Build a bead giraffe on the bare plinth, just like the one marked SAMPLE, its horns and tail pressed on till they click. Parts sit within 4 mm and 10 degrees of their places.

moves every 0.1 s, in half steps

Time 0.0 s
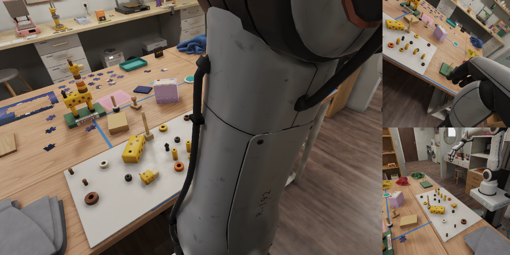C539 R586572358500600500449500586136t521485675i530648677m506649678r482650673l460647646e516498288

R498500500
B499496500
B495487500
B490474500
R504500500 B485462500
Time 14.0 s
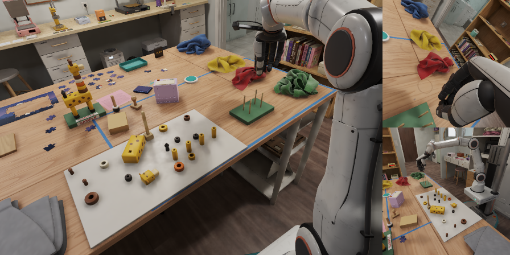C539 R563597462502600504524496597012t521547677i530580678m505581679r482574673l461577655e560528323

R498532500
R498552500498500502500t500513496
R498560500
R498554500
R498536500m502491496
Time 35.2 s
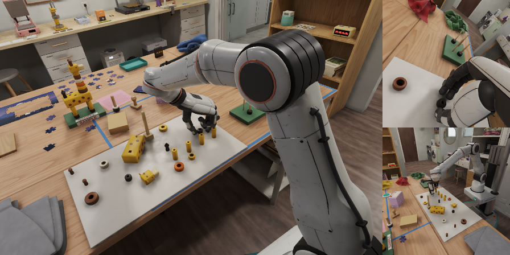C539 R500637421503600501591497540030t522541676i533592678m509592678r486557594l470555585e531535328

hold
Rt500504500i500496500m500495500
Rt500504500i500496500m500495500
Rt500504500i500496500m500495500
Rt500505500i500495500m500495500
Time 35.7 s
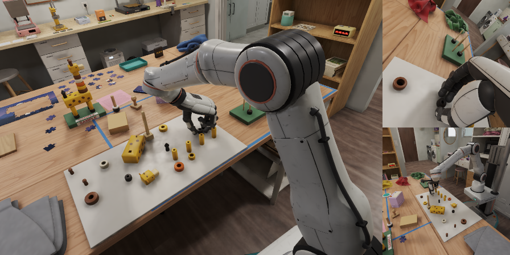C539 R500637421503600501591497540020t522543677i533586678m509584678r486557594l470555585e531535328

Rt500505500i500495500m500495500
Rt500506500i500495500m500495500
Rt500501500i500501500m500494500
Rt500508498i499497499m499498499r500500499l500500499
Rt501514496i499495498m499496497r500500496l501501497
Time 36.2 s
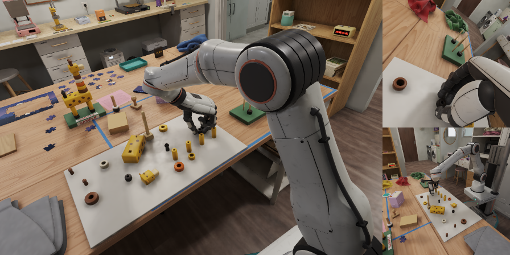C539 R500637421503600501591497540015t522544678i534583678m509579679r486557594l470555585e531535328

Rt501519494i499492497m499495496l501501496
R504496500t501517495m500494497r500500496l501501496
R504486498i498491497m500494497r500500496l501501496
R504466500i498490497r500500496
R508442503t501513496i498491497m500495498r500501496l500501497
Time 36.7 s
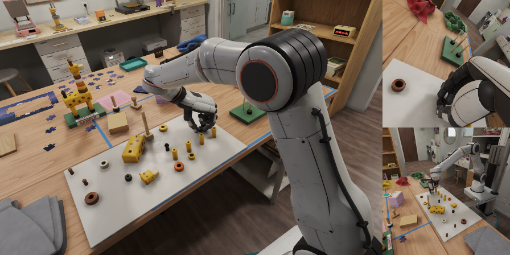C539 R501634421503600501591497540011t521548676i534583678m509578677r486557587l471557578e532535327

R525432512t501510498i498492498m500497499r500501496l500500497
R550434522t501511497m500496499r499501496l500501497
R574444534t501513496i498491497m500495498r499501496l500501497
R585460541t501512497i498492497m500496498l500501497
R593474544t502513496i498491497r500502498l500501498
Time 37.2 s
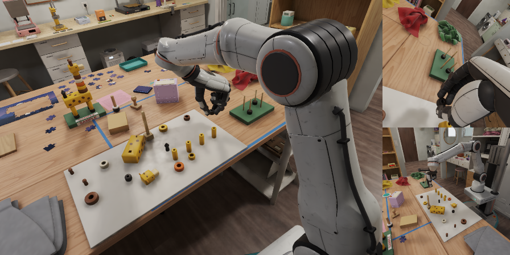C539 R515619429503600501591497541012t521547677i534583678m509578677r486559581l469558574e539531325

R593478544t502515496i498490497m500495498
R593478544t502516496r500502499
R593480544
R593480542
R591480541
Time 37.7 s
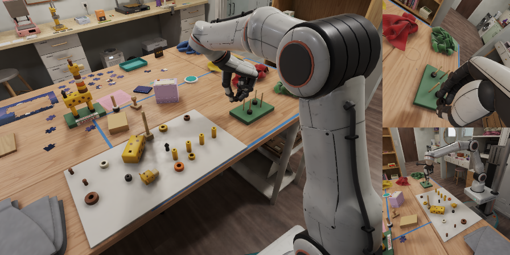C539 R540613441502600500591498541011t522548677i535583679m509579678r486561580l469559572e547531328

R591478543
R589480543
R589482541
R585490539
R564504529504500496500
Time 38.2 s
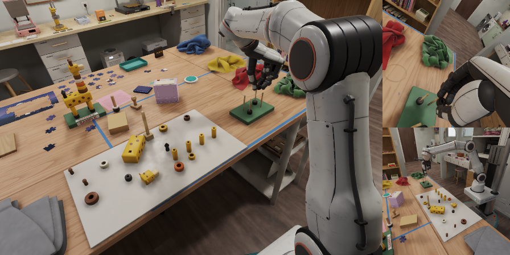C539 R564609453502600500591498541011t522548677i535583679m509579678r486561580l469559572e553533334

R533520515
R510524503i497489496
hold
R498500498t502513496i497490496m499495498
Rt502511497i498491497m500497498
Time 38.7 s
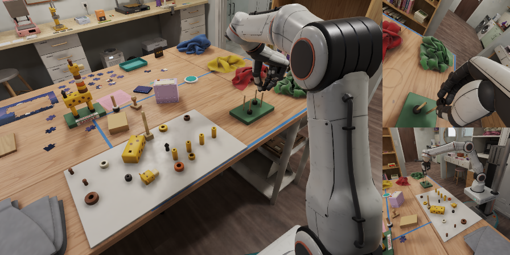C539 R568613456504600502591496540011t521548677i534583678m509578678r486561580l469559572e553534335

hold
Rm500497499
hold
R498498496
hold
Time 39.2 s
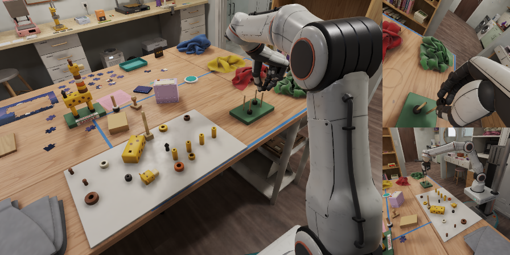C539 R568613456504600502591496540012t522547677i535583678m509578678r486561580l469559572e553534335

hold
hold
R498508496500500502500
R498516494
R498520494500500502500
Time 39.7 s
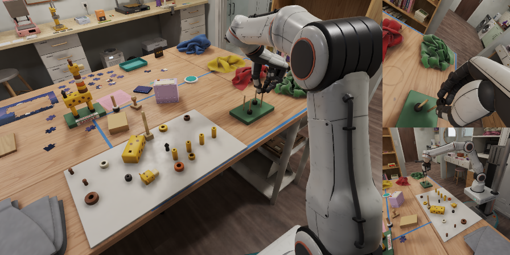C539 R568615455503600502591497541012t522547677i535583678m509578678r486561580l469559572e553533335

R500522496
R500538498
R500550498
R500558498
R500556498i497490497
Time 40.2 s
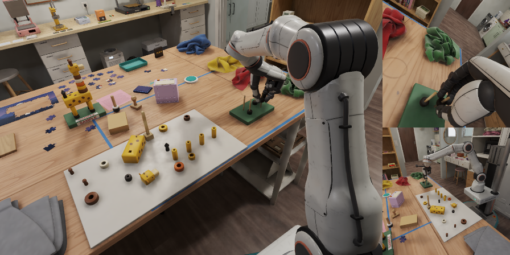C539 R568628455503600501591497541012t522547677i535583678m509578678r486561580l469559572e553535337

R500544498
R500526498t502513496
R500510496t503514496i498489496m500496498
hold
Rt502514496
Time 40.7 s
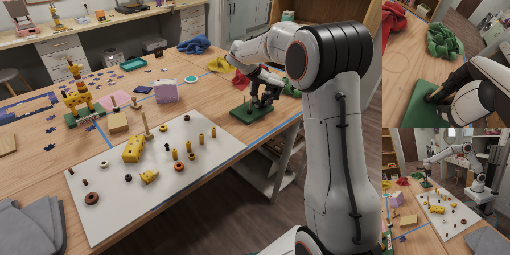C539 R568634454503600502591497541011t522547677i534583678m509578678r486561580l469559572e553536339

Ri497489496
Rt502511497i498492497m500497499
Rt501504499i499497499m500499499
Rt500499500i501500500m500501500
Rt500499500i500501500
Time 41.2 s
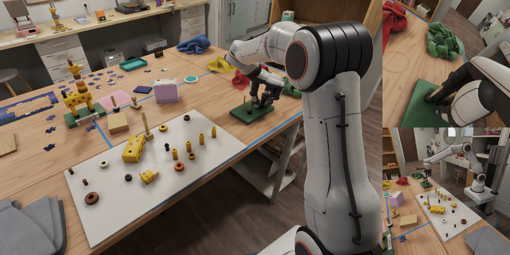C539 R568634454503600502591497541014t522546677i535584679m509579678r486561580l469559572e553536339

Rt500498500i500502500m500502500
Rt500498500i499502500m500503500
Rt500495500i500505500m500508500r500499502l500499502
Rt500491499i500508499m500512500r500498506l500499504
Rt500493499i500506499r500498505l500498504
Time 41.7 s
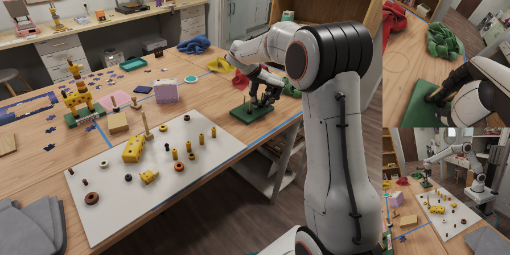C539 R568634454502600502591497541027t522540677i534590678m509588677r486559582l469558575e553536339

Rt500498500i499503500r500498509l501498507
R500496498t500503500l501498506
R500480498r500499506l500501504
R500460500r500500503l501500502
R500432500l501500502
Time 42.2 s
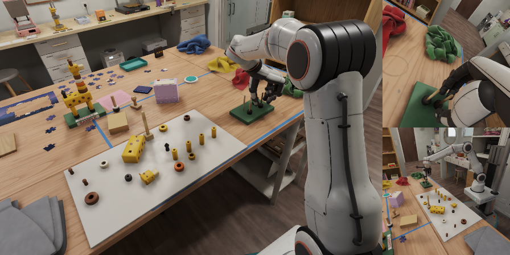C539 R568629455502600502591497541031t522540676i533593678m509593678r486557593l469557582e553535338

R498412496r500500501
R487402487500496500500l500499502
R470406478500488500500
R445432461500478500500
R426460448500472500500
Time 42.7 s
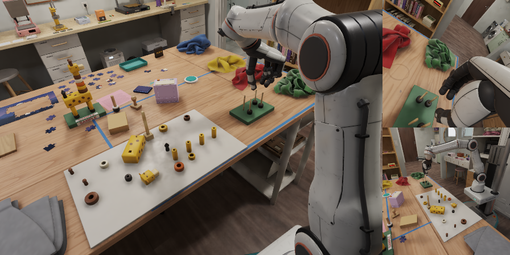C539 R559606449502600502586497551031t522540676i533593678m509593678r486557594l469555585e553530327

R415488439498468500500
R413504439498468500500
R411514439500466500500
R413514437500466502500
R415516437498468502500
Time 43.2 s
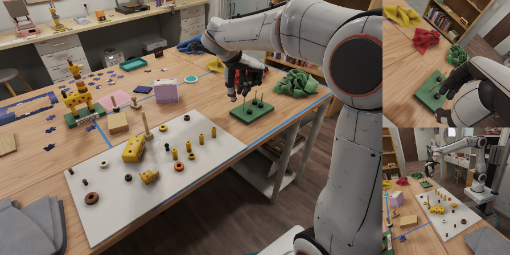C539 R535608432503600503566496575031t522540676i533593678m509593678r486557594l469555585e554524309

R415516439498468502500
R413516439500466502500
R413516439500466502500
R413516439498466502500
R413516439498468504500
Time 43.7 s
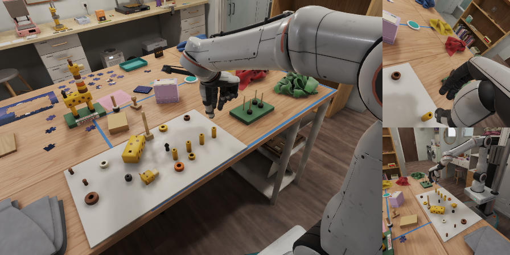C539 R512612415503600504540495592031t522540676i533593678m509593678r486557594l469555585e557523298

R413516439498468504500
R413518439498466502500
R414516441498466502500
R414516441498466504500
R413516439498466504500
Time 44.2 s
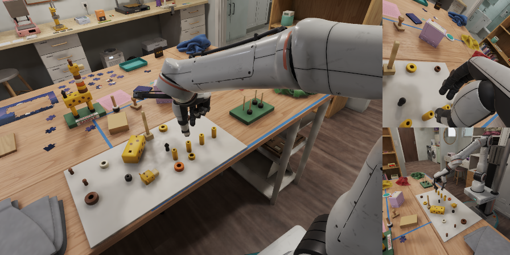C539 R488617398501600504509496599031t522540676i533593678m509593678r486557594l469555585e559522294

R414516441498468502500
R414516441498468502500
R412516441498466504500
R414516441498466504500
R414516441498466502500
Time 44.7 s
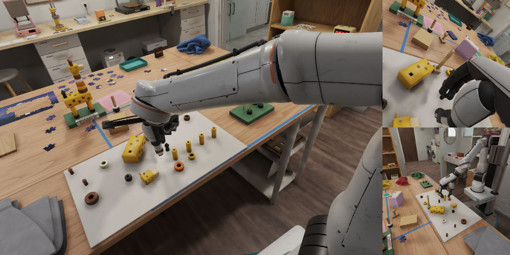C539 R464622382501600504478496597031t522540676i533593678m509593678r486557594l469555585e557522294

R414516441498466502500
R414516443498468504500
R416516443500468504500
R426514450500472504500
R445520463498478504500
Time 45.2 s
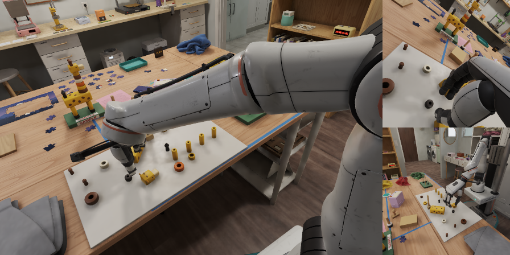C539 R444626368500600504453496588031t522540676i533593678m509593678r486557594l469555585e551523297

R470522480498488504500
R489514491
R498504498498498502500
hold
hold
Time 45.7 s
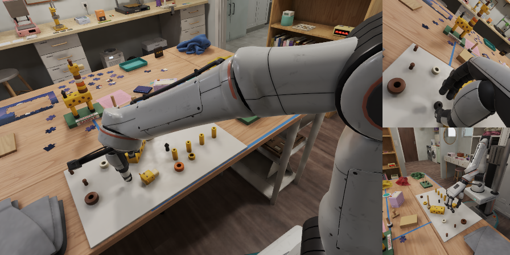C539 R440629365499600503448497585031t522540676i533593678m509593678r486557594l469555585e548523298

hold
hold
R504498502
R504498504
R504498502
hold
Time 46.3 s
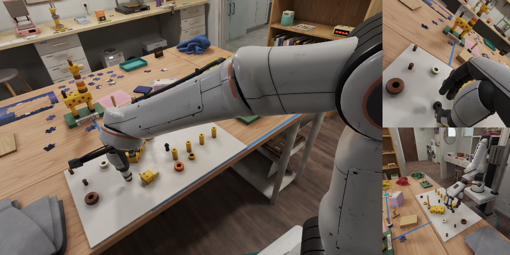C539 R440629365498600503448497585031t522540676i533593678m509593678r486557594l469555585e548523298

hold
hold
R501516508
R503532514502500502500
R503542510
R502536502
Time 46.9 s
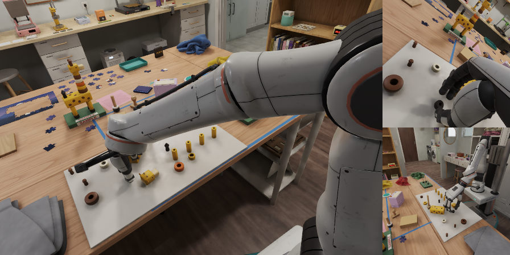C539 R440635367498600503448496585031t522540676i533593678m509593678r486557594l469555585e545524300

R502522500
hold
hold
Rt500501501i500497500m500498501
Rt500503501i500494500m500496501
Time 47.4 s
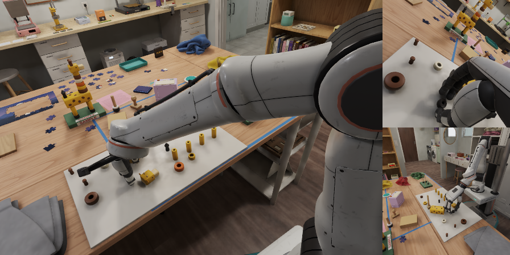C539 R440637367498600503448496585029t521541677i533591678m509592678r486557594l469555585e544524300

Rt500504500m500495500
Rt500505500i500494500m500494500
Rt500506500i500494500m500494500
Ri500494500m500494500
Rt500508499i500494499m500494499
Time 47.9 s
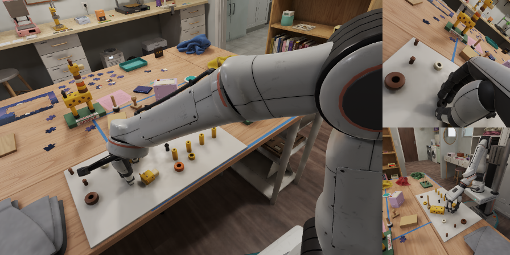C539 R440637367498600503448496585017t521543678i534582678m509582678r486557594l469555585e544524300

Rt500509499i500494500m500494500
Rt500506498i500498499m500499499
Rt501511497i499497499m500497498r500500498l501501498
Rt501517495i498495498m500494497r500500496l501501496
Rt501519495i498493498m500493497r500500496
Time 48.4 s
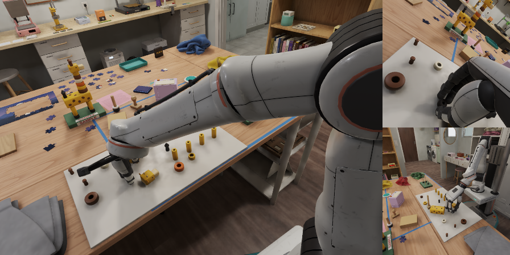C539 R440637367498600503448496585014t521545677i533580678m509581678r486557591l470556582e544524300

R502504502i499492497m499492497r500500496l501501496
R502494502i499492497r500500496l501501496
R506478502r500500496
R515454511502496500500t502517495r500501496l500501497
R530440522500492500500m500492496r499501496l500501497
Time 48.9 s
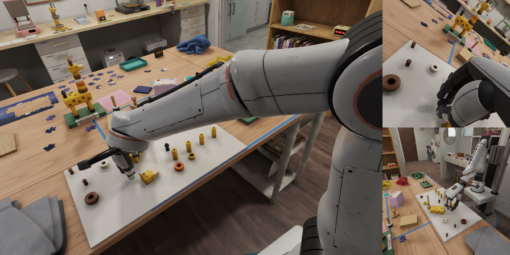C539 R442631369498600504446496584012t521547677i534580678m508580678r486558584l470558576e547524299

R549452536500486500500
R564470547500480500500r499501497l500501497
R570482552500480500500
R564486547500482500500
R563490545500482498500i497491497m500493497r500502499l500500499
